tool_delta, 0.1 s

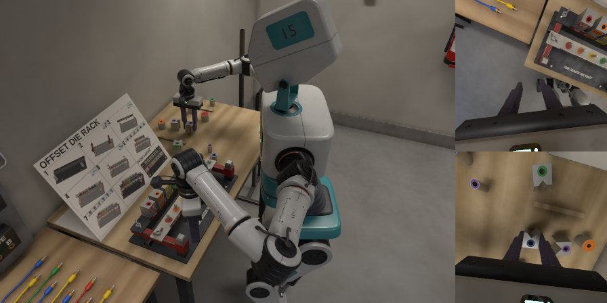R -190 964 1369, 0 100 -1, -95 0 31, 38. L -104 812 635, 0 100 0, -13 0 99, 47. Base. Camera 1004, -1 63 77, 100 1 0

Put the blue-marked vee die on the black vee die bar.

R521492471500500512462 L500499500 B500500500
